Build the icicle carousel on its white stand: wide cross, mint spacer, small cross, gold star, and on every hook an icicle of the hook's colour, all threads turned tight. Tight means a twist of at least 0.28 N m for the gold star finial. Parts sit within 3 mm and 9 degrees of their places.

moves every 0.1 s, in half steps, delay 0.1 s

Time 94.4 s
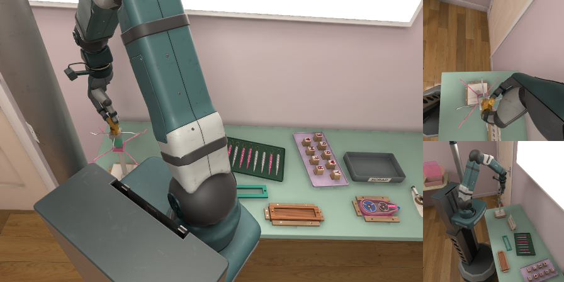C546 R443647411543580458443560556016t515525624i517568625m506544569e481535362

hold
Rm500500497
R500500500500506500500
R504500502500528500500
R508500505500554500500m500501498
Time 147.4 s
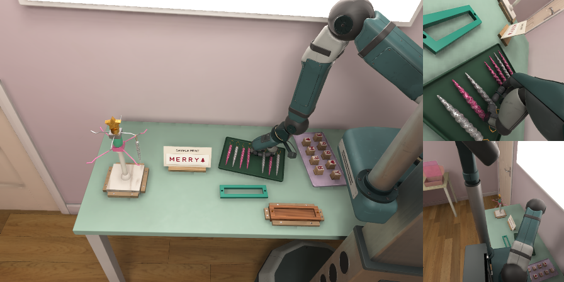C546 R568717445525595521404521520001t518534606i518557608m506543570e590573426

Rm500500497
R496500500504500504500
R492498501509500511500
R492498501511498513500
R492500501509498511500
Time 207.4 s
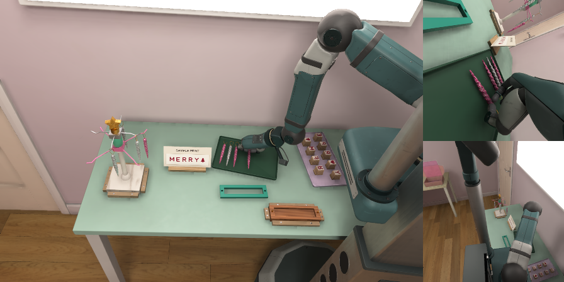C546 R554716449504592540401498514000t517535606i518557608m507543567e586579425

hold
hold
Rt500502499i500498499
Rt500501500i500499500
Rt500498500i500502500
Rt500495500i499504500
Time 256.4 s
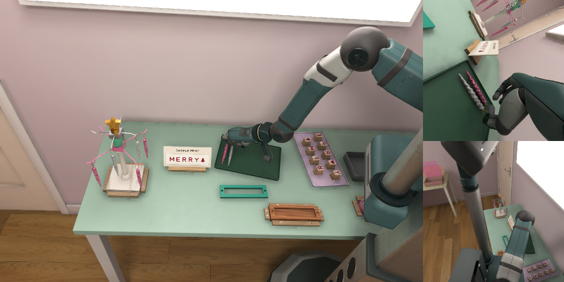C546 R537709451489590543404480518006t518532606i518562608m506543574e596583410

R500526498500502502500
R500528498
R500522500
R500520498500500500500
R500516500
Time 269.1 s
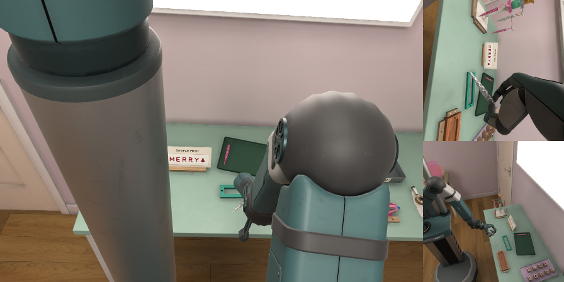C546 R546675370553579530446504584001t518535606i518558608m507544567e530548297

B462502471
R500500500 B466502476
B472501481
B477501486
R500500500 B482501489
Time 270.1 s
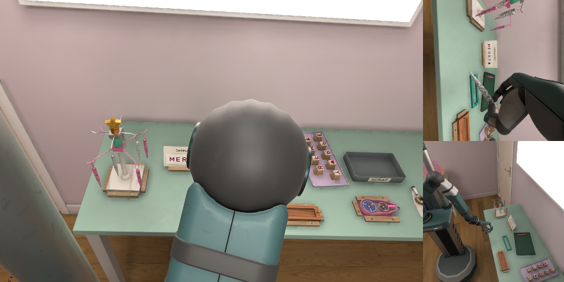C546 R539675365556579523457504590001t518535606i518558608m507544567e515548294

B476501500
B467500505
B458500508
B451500508
B445499507
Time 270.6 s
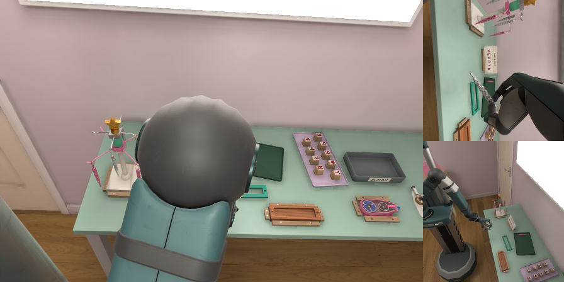C546 R524675365557579522458504591001t518535606i518558608m507544567e497548295

B440499508
B436499506
B433498505
B431498504
B430498502
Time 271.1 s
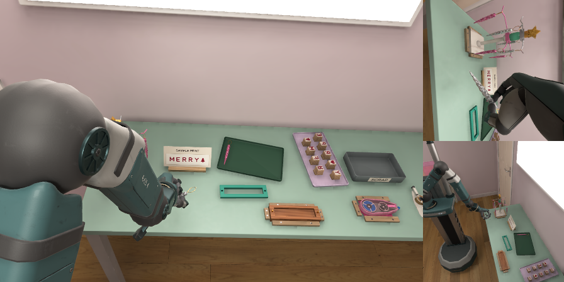C546 R488675368556579523457504590001t518535606i518558608m507544567e461548298

B432498500
B434499500
B437499498
B442499498
B449499498
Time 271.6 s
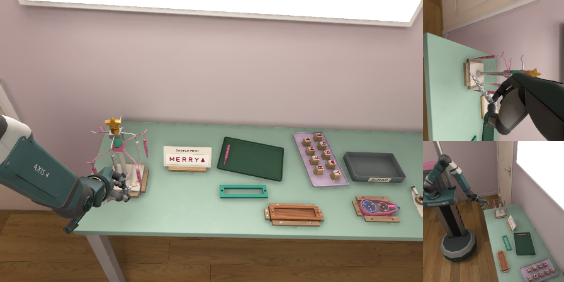C546 R452675371556579523457504590001t518535606i518558608m507544567e426548301

B456499498
B463499498
B471499498
B480499498
B489499498
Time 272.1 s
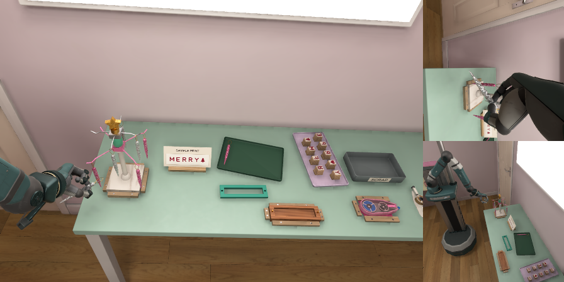C546 R431674372557579523457504590001t518535606i518558608m507544567e408548302

hold
hold
hold
hold
hold
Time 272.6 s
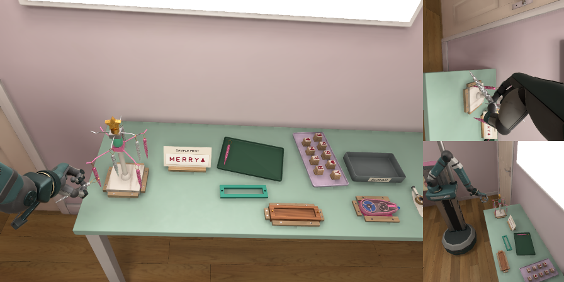C546 R431675372557579523458504590001t518535606i518558608m507544567e407548302

hold
hold
R495492508503494494500 B500500500
R488482519507488489500
R483474529510484483500
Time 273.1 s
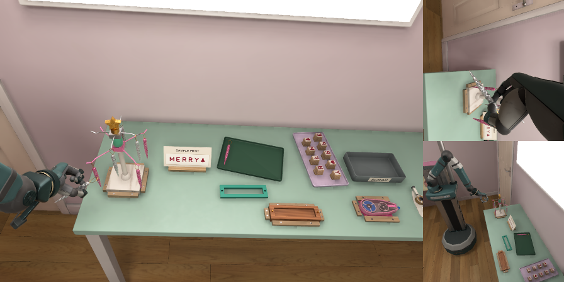C546 R430673373558577526455504589001t518535606i518558608m507544567e406548302

R481470534512480479500
R479470536514478477500
R478472538514478475500
R478476540514480475500
R478478542517480473500
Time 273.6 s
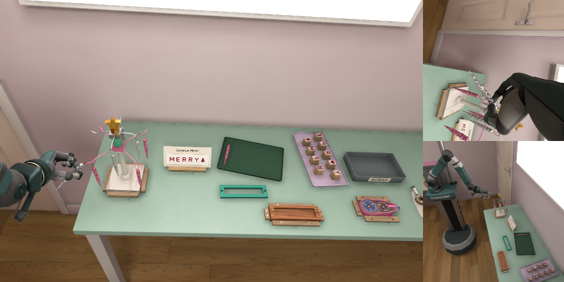C546 R425665384566560546440505580001t518535606i518558608m507544567e402549303

R478480542517480473500
R476484542515482473500
R474486546515482473500
R474490546517484471500
R473490548517484471500
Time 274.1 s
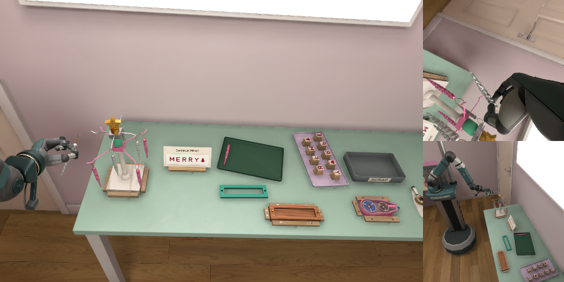C546 R419659397568535564429511570001t518535606i518558608m507544567e399554309

R476494546515486471500
R488504539512490475500
R503514532510494481500
R516518520505500488500
R522518506502502496500
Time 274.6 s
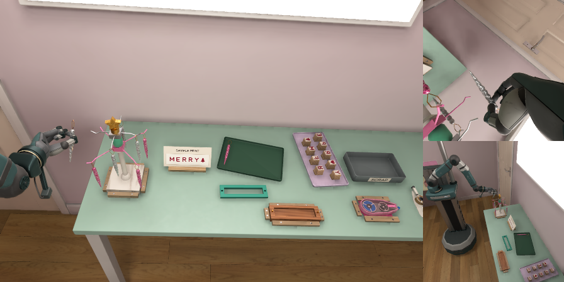C546 R416659408568512573427520565001t518535606i518558608m507544567e399564315

R514510499
hold
R502500500500500500500
hold
hold
hold
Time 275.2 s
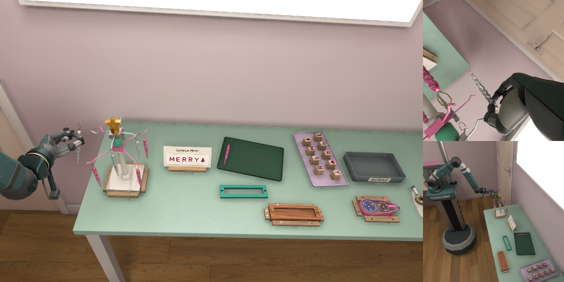C546 R419661408569511572428521566001t518535606i518558608m507544567e400565316

R514506499500502500500
R526512498500504500500
R528514499500504500500
R522512498500504500500
R518512498
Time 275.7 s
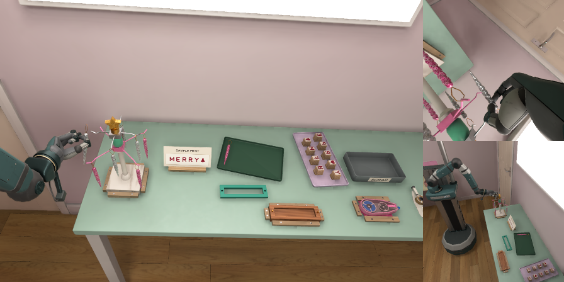C546 R424664408571510570430521568001t518535606i518558608m507544567e402568317

R518510500500504500500
R518510500
R516512499500502500500
R512512497500502500500
R510512497500502500500
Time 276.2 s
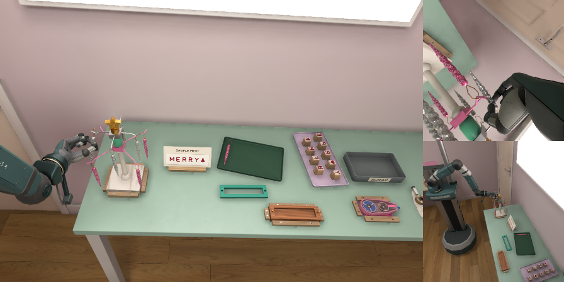C546 R429667408573510568432521570001t518535606i518558608m507544567e404571318

hold
R502502498
hold
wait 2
Rt500501500i500498499
Rt499500500i500499500
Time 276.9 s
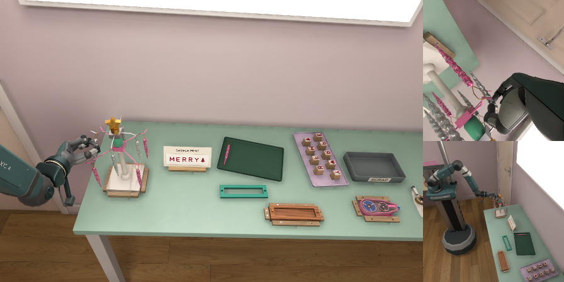C546 R430668407573510568432521570001t518535606i518558608m507544567e405571319

Rt500498500i500502500
Rt500496501i500504500
hold
Rt500499500i499503500m500500501
Rm500499504
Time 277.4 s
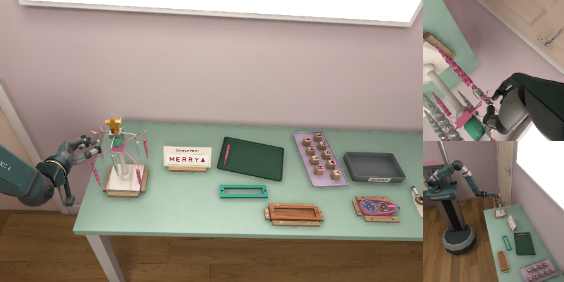C546 R430668407573510568432521570007t518531607i518561608m507544567e405571319

Rm500499505
R494500495m500500505
R485498487500498500500m500500502
R476496476500496500500m500500502
R467496465500496502500
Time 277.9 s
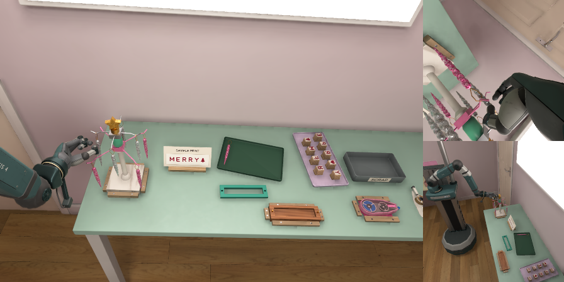C546 R427668405572511569431521569006t518532607i518562608m507543573e403570318

R456504454499496510500
R447518439496498522500
R442528428495500530500
R443534424495500534500
R443536424495500536500
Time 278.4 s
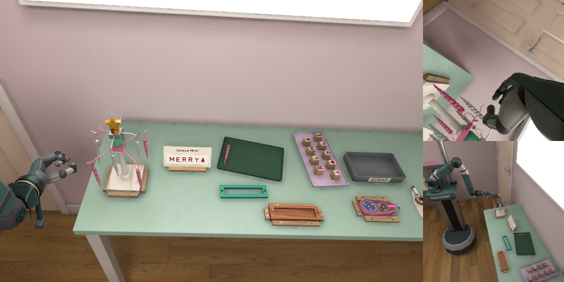C546 R412674388567527569426508567006t518532607i518563608m507543574e398566317

R445534427495500534500
R452528437495500530500
R464520452496500522500
R479512470499500514500
R491506487499500506500
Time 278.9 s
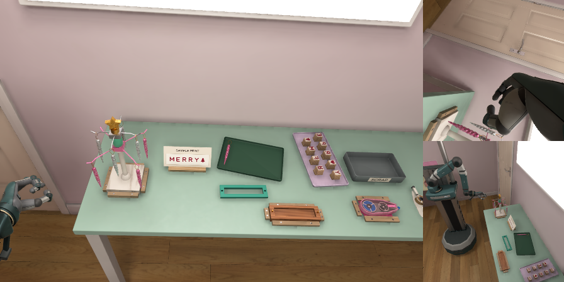C546 R401681373558545568427492568006t518532607i518563608m507543574e393568318

hold
hold
hold
B502500500
B508500502
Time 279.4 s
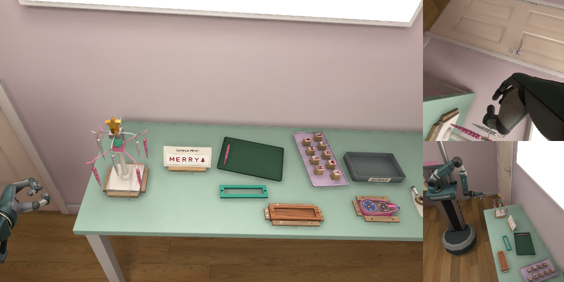C546 R401681372558545568427492568006t518532607i518563608m507543574e393568318

B517500504
B527500507
B536500510
B543501512
B550501513
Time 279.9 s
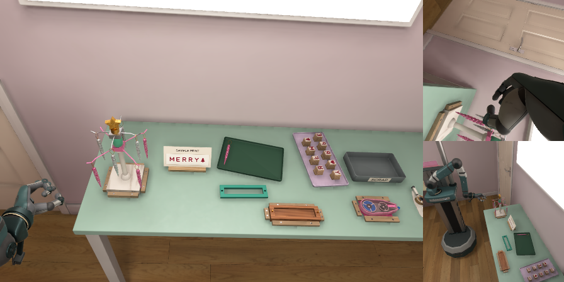C546 R413681372556545569425492566006t518532607i518563608m507543574e407568317

B556501512
B561501513
B565501515
B567501515
B569501515
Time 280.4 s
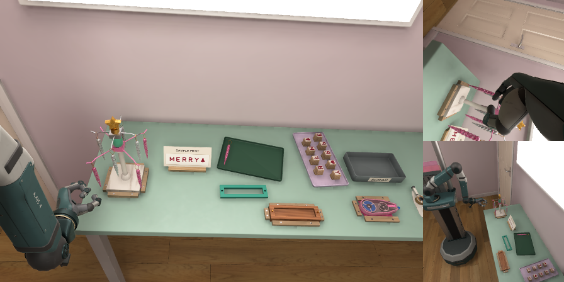C546 R440681373552545572422492562006t518532607i518563608m507543574e436568318

B569501516
B569501516
B566501515
B563501514
B558501513
